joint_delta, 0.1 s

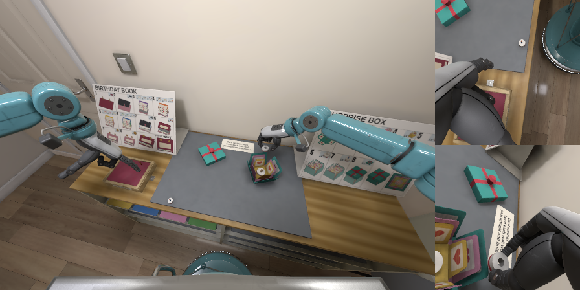R joints 73 49 -75 91 81 -49 -21, 558 -207 111, 3 -6 -100, 54 84 -3, 12, tips 15 28 124, 15 66 126, 7 44 63. L joints 101 69 -96 113 95 -89 -9, 377 350 203, -47 44 -76, -40 66 63, 96, tips 17 31 114, 27 -143 97, 5 -40 64. Torso joints 245. Base. Head 0 50. Camera 170 0 594, 64 0 -77, 0 -100 0

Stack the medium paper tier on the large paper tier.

R475556490637396513661488t501507499i501493498m500500500 L500500500500500500500499t500501500i500500500m500500500 B500500500
